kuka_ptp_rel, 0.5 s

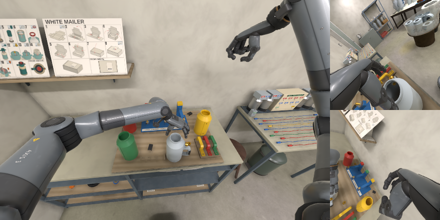R joints 59 68 -7 94 81 -102 6, 587 -345 642, 0 -1 -100, 91 41 -1, 7, tips 17 30 107, 25 63 109, 6 44 75, -13 40 66. L joints 71 31 -73 90 97 -53 -36, 520 -107 265, 0 0 -100, 16 99 0, 91, tips 17 7 123, 28 -100 125, 6 -100 125, -17 -101 121. Torso joints 851. Base. Head -5 41. Camera 134 -7 794, 75 -6 -66, -9 -100 0

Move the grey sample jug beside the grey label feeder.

R: PTP_REL {A1 0.08, A2 -0.04, A3 -0.07, A4 0.01, A5 -0.03, A6 -0.01, A7 0.05}
R: GRIP(6.9)
L: PTP_REL {A1 -1.10, A2 -0.58, A3 -0.63, A4 -0.87, A5 -0.78, A6 0.64, A7 -0.81}
